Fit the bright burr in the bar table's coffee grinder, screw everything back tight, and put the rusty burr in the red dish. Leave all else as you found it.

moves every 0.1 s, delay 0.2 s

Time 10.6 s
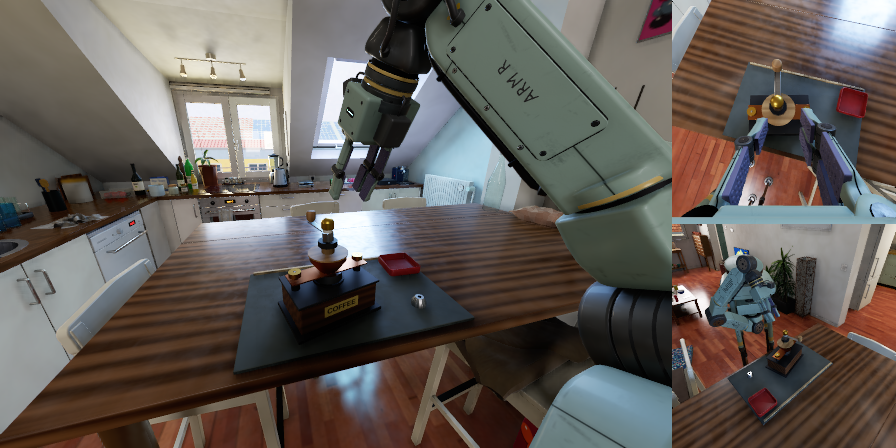C518 R504516347478586545590500545041e564532281 E513519

R488516512498510499500
R496509504
R500503501
hold
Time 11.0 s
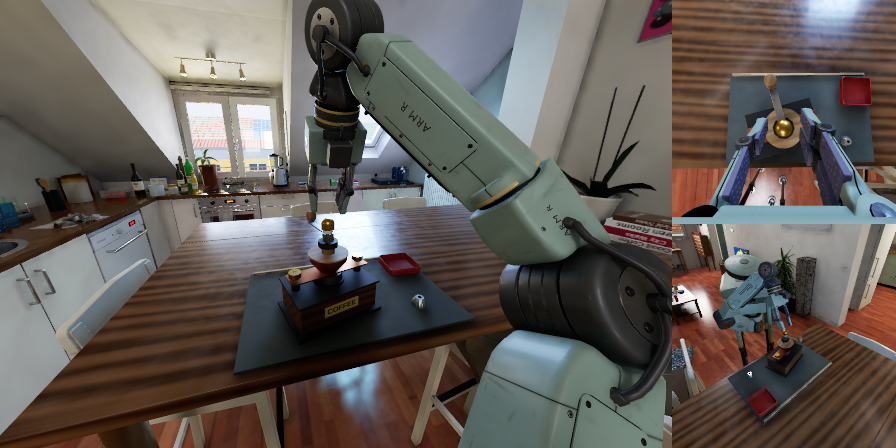C518 R495524356490589544597499524041e555532293 E513519

hold
hold
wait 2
R500501500501506501500
R500502499502512501500e498499500
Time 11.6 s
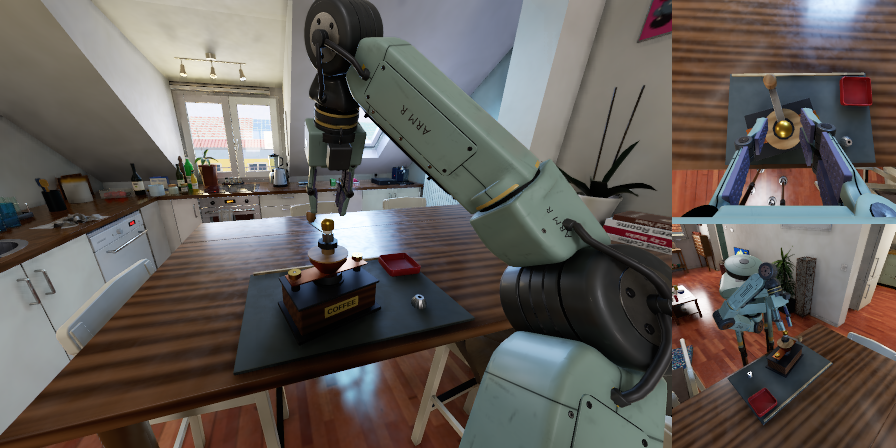C518 R495524356490589544597500524041e556533293 E513519

R499503499502517500500e496500504
R499505499502518500500e496501505
R499510499502512500500e501504503
R500515499501505500500
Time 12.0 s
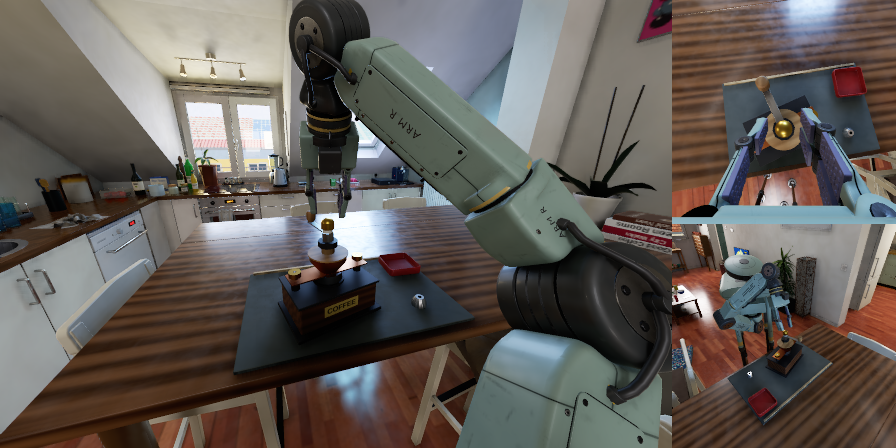C518 R495525356498588547600500505041e555533294 E513519

R501515500500502500500
R500511500500500500474
hold
R500501500
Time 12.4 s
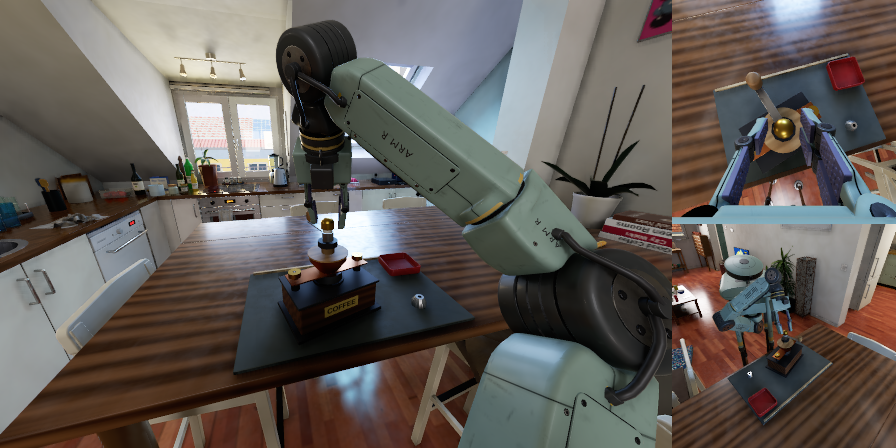C518 R495531355502587549600500496041e556534294 E513519

hold
R500500500
hold
hold
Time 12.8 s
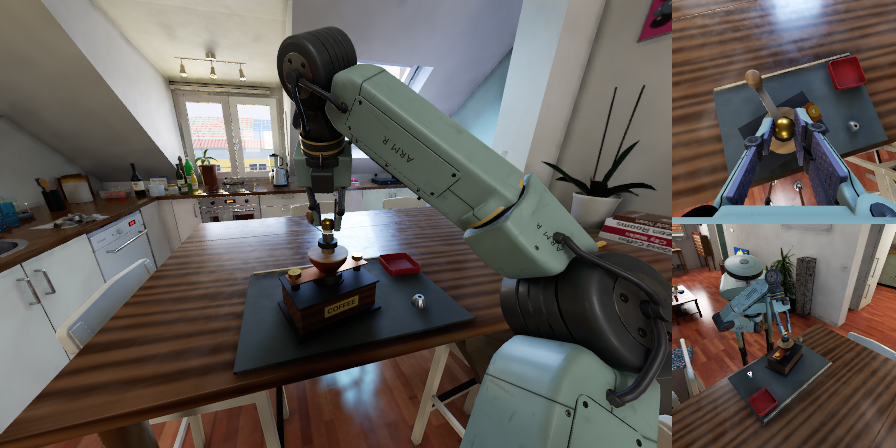C518 R495531355501587549600500497026e557535294 E513519

hold
hold
hold
hold
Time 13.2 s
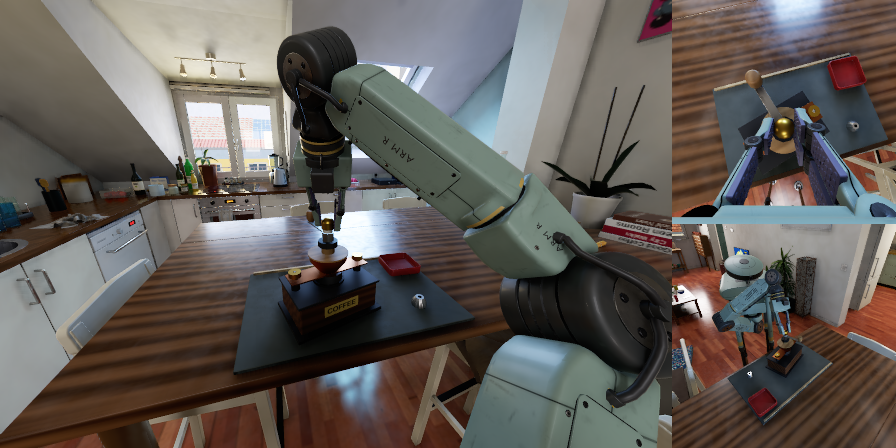C518 R495531355501587549600500497025e557535294 E513519

hold
R500500500500490500500
R501500500500478500500
R501500501499461500500
R501500501499447500500e513528510
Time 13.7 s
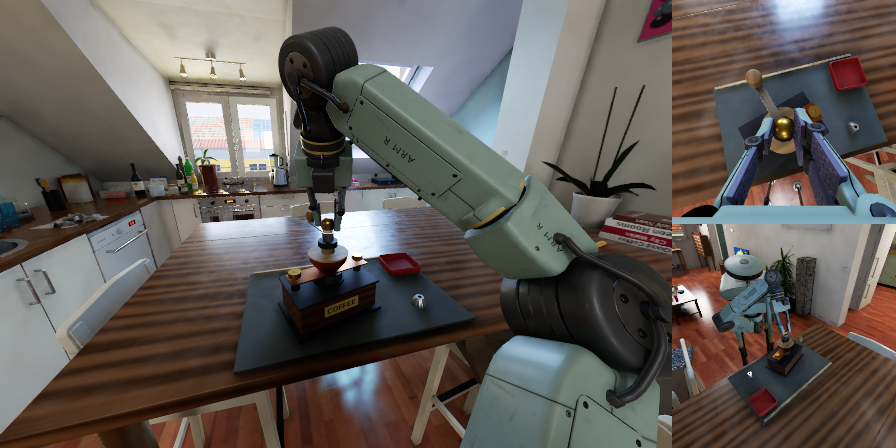C518 R495531355499587549600500502025e558536295 E513519

R501500501500442500500e509520506
R501500501500440500500e502511506
R501500501500441500500e492503511
R501500502500444501500e482498518
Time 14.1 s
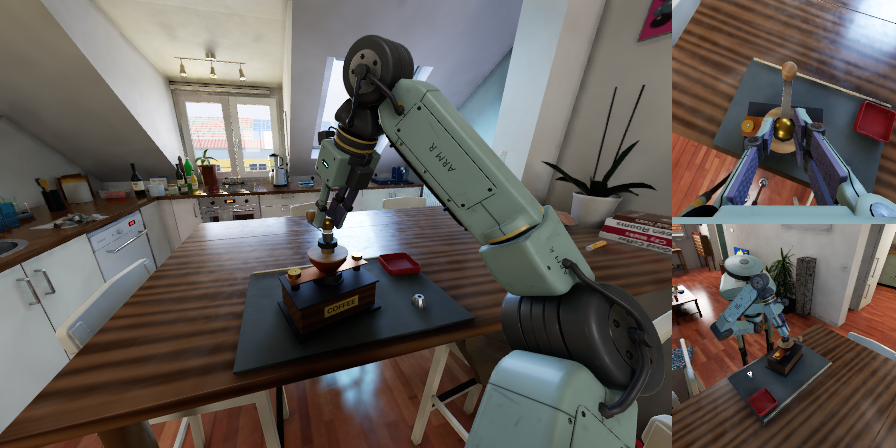C518 R496531356468588536575500566025e562546298 E513519

R500499501500455501500e482490510
R500499501500472501510e489481497
R499499500500495500500e501484486
R500499499500517500500e513490479
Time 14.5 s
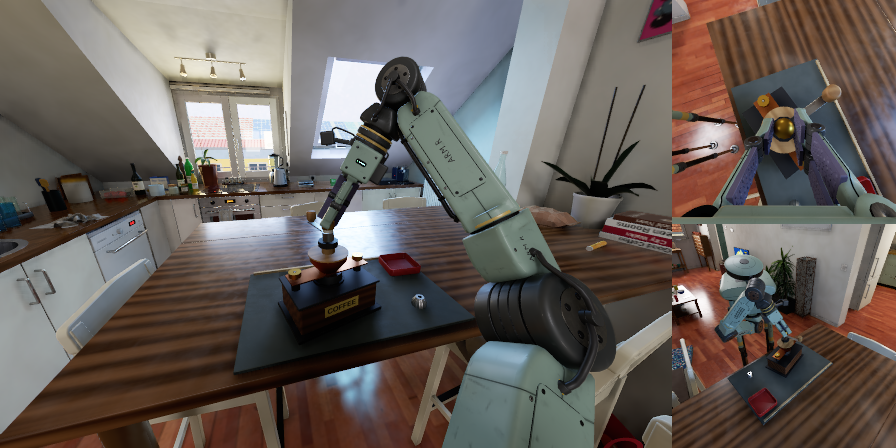C518 R496531356452587502505500600025e557545303 E513519

R501500499500537500500
R500500499500551500500e523490463
R499500498500558500500e516493473
R498500499500560500500e505494486
